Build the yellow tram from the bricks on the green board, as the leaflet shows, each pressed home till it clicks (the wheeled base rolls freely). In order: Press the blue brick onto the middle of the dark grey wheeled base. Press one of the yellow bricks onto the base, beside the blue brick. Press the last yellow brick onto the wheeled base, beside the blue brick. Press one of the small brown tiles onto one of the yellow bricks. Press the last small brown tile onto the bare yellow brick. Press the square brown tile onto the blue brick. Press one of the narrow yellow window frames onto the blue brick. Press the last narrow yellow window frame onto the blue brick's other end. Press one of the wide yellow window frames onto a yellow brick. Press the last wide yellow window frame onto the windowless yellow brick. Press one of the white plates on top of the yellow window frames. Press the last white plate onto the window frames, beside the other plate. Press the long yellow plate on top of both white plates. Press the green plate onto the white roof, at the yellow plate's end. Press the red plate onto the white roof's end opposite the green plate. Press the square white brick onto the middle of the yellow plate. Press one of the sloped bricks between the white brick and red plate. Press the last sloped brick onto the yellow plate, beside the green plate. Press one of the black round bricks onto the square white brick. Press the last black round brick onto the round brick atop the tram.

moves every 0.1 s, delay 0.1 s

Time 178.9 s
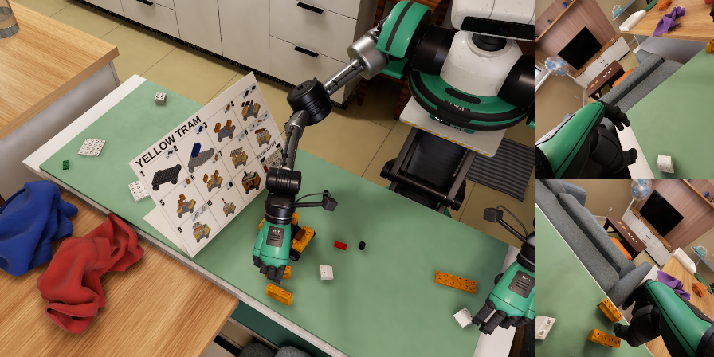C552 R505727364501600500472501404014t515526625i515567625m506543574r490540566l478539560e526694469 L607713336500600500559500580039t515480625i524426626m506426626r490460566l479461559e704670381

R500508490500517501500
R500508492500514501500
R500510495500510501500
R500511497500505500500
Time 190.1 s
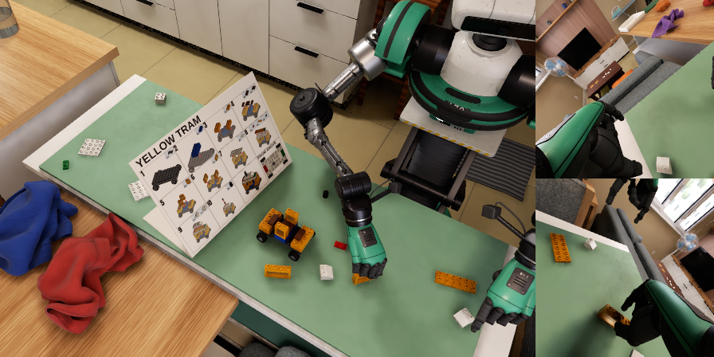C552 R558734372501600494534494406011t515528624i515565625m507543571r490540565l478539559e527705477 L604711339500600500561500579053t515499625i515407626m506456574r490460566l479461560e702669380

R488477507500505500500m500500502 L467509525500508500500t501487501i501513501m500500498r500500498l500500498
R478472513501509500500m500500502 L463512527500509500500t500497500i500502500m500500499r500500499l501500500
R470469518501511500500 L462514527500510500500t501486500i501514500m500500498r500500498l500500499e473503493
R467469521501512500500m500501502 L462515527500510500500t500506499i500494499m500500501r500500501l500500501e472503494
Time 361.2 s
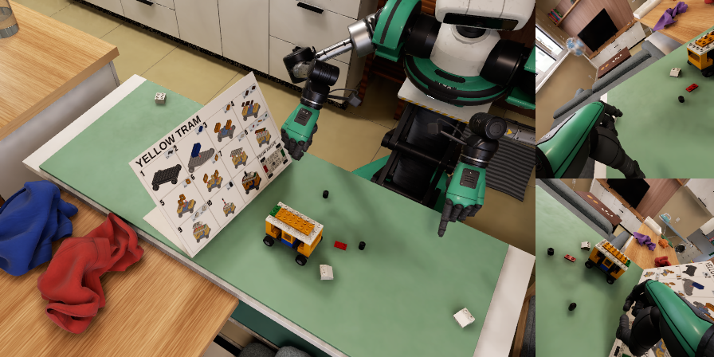C552 R521715446500600500446500416000t518536606i519558608m507543574r490540566l478539559e524712539 L601710396499600499536501593072t515512623i515395624m506456574r490460566l478461559e694684420

R501475502e507477500 L501475501e496488507
R500473501e507477499 L500473500e496486507
R500477500e507478500 L500477500e497485507
R500478499e506477501 L500478499e498484507
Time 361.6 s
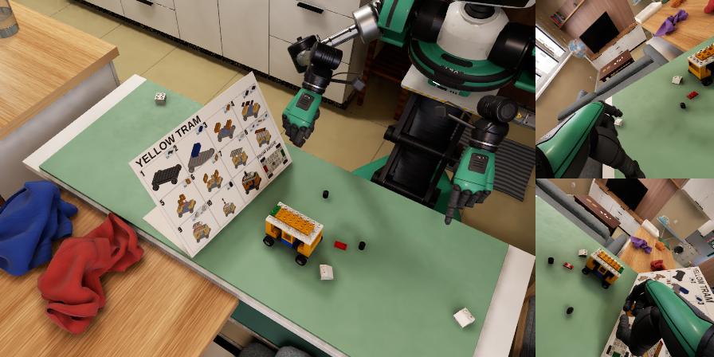C552 R521704447500600500446500416000t518536606i519558608m507543574r490540566l478539559e528702538 L602699397499600499536501593072t515512623i515395624m506456574r490460566l478461559e693678423

R501478500e506477501 L500479500e498484506
R500479500e506478501 L500479500e498483506
R500481500e506479502 L500481500e499483506
R500481500e505479502 L500481500e499484506
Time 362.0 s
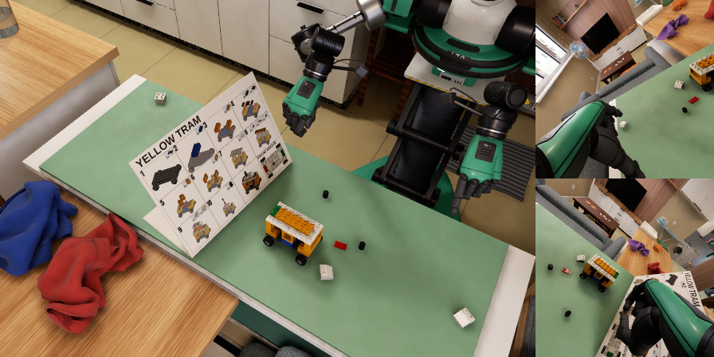C552 R521694447500600500446500416000t518536606i519558608m507543574r490540566l478539559e530692539 L602690397500600500536501593072t515512623i515395624m506456574r490460566l478461559e692670426

R500480500e505480501 L500480500e498485506
R500481500e505480501 L500481500e498485506
R500481500e505480502 L500481500e498484506
R500480500e505479501 L500480500e497484506
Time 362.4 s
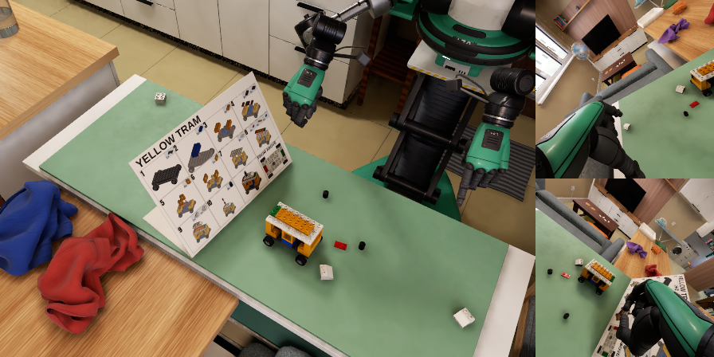C552 R521686447500600500446500416000t518536606i519558608m507543574r490540566l478539559e532683539 L602682397500600500536501593072t515512623i515395624m506456574r490460566l478461559e691663428

R500480500e505479500 L500480500e497484506
R500480500e505480500 L500480500e497485506
R500481500e505480500 L500481500e496486506
R500482500e505480500 L500482500e496487506
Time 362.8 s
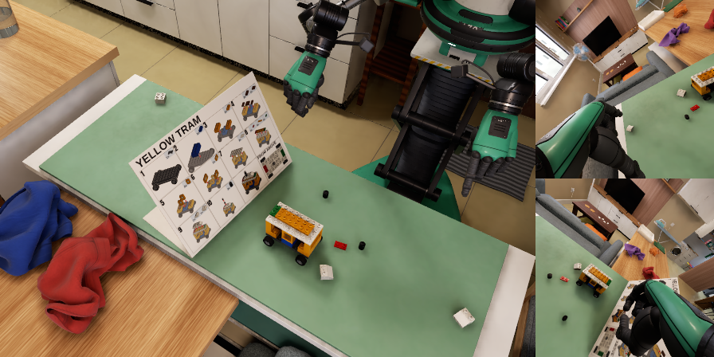C552 R521677447500600500446500416000t518536606i519558608m507543574r490540566l478539559e534674539 L601673397500600500536501593072t515512623i515395624m506456574r490460566l478461559e690657431

R500484500e506482500 L500485500e496488506
R500489500e505486500 L500489500500500499500e496493506
Re504494499 L500495499e495500504
R500500500501500500500 L500500499501500500500e497505502
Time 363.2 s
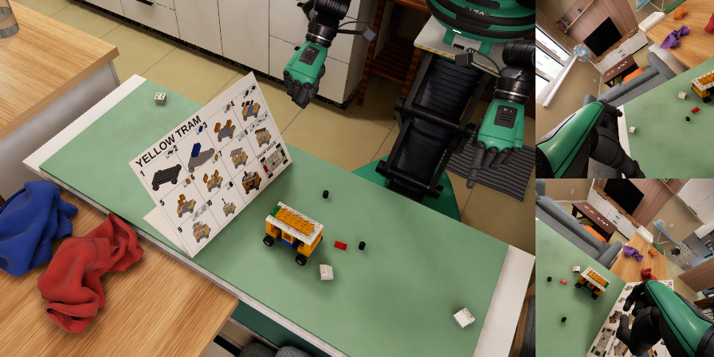C552 R521673447500600500446500416000t518536606i519558608m507543574r490540566l478539559e537669540 L602668396500600500536500593072t515512623i515395624m506456574r490460566l478461559e688654433

hold
R500498499
hold
hold
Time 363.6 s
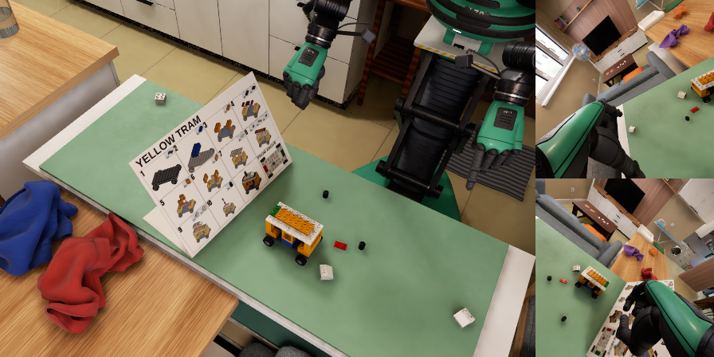C552 R521673446500600501446501416000t518536606i519558608m507543574r490540566l478539559e537669539 L601669396500600501536499593072t515512623i515395624m506456574r490460566l478461559e687655433

B502500500
B506498500
B513496500
B519495500
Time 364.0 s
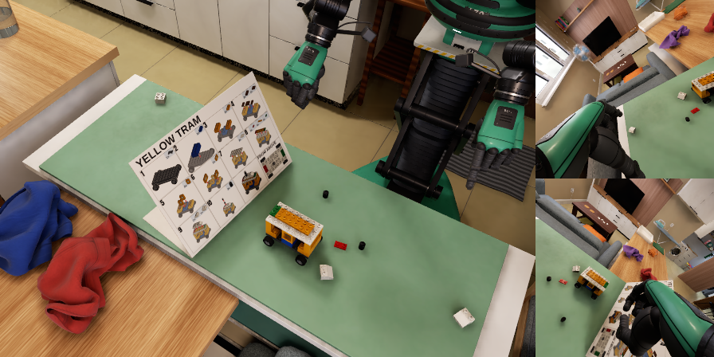C552 R520672445500600501446500416000t518536606i519558608m507543574r490540566l478539559e535669537 L600668395500600500536500593072t515512623i515395624m506456574r490460566l478461559e685655431

B525493500
B530492500
B533491500
B535490500
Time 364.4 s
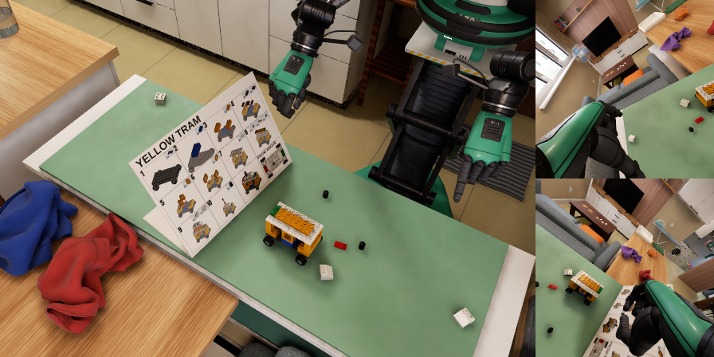C552 R509673436500600501446501416000t518536606i519558608m507543574r490540566l478539559e525669528 L590668386500600500536500593072t515512623i515395624m506456574r490460566l478461559e676655423

R500499500 B537490500
B537490499
B536490499
B534490500
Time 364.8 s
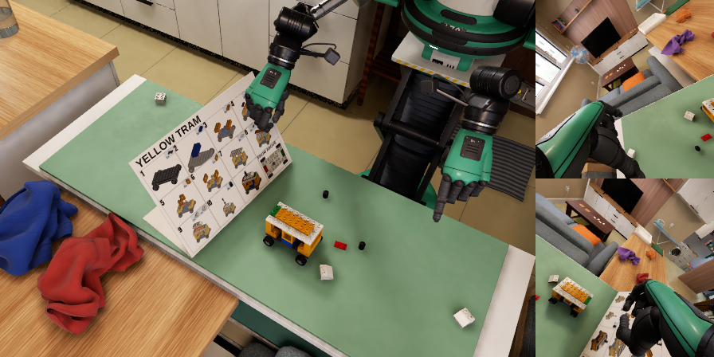C552 R497673425500600501445501416000t518536606i519558608m507543574r490540566l478539559e513669517 L577669375500600501536499593072t515512623i515395624m506456574r490460566l478461559e664655412

B531492500
B526493500
B521494500
B516495500
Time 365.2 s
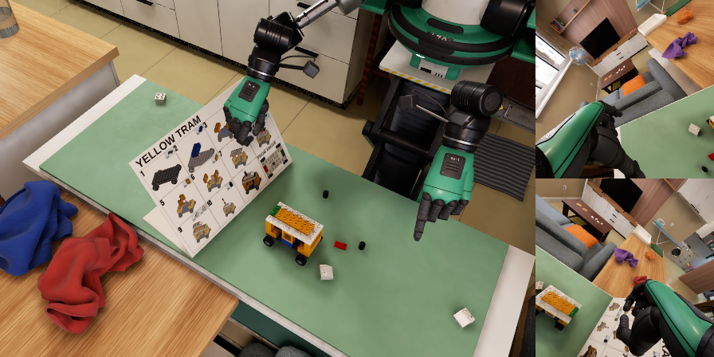C552 R488673416500600501446501416000t518536606i519558608m507543574r490540566l478539559e504669509 L568669366500600501536499593072t515512623i515395624m506456574r490460566l478461559e655655403

B510498500
hold
hold
hold
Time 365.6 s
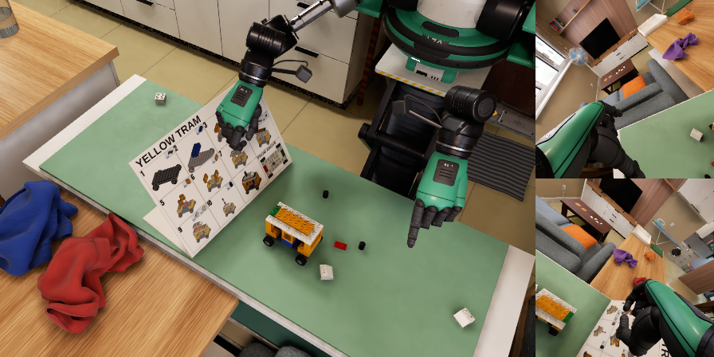C552 R486673415500600501446501416000t518536606i519558608m507543574r490540566l478539559e502669507 L567669364500600501536499593072t515512623i515395624m506456574r490460566l478461559e653655401

hold
hold
hold
hold
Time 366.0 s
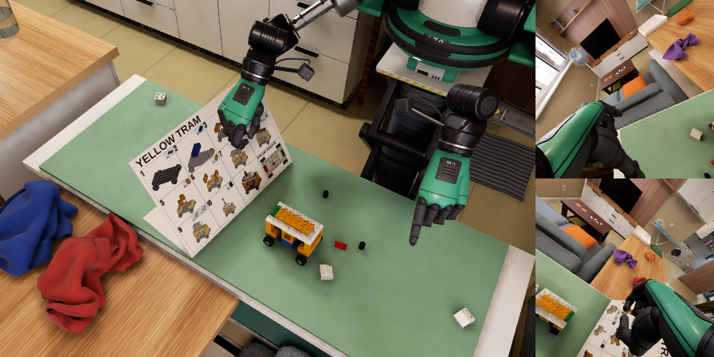C552 R486673415500600501446501416000t518536606i519558608m507543574r490540566l478539559e502669507 L567668365500600500536500593072t515512623i515395624m506456574r490460566l478461559e653655402

hold
hold
hold
L498505502t500493502i500504501
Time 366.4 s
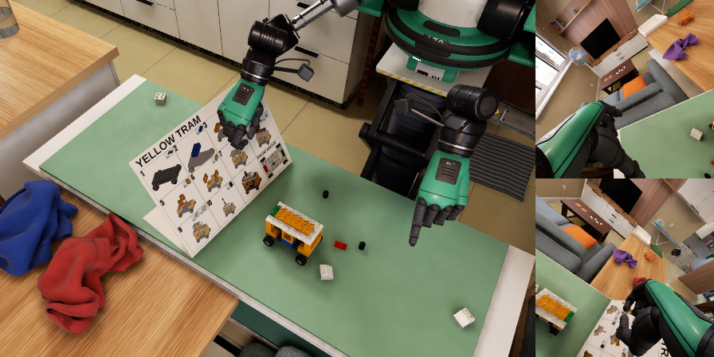C552 R486673415500600501446501416000t518536606i519558608m507543574r490540566l478539559e502669507 L567668365500600500536500593072t515512623i515395624m506456574r490460566l478461559e653655401

L497511505t500487502i500509502
L496515507t500486501i500512501
L495517507i500508499
L494520509
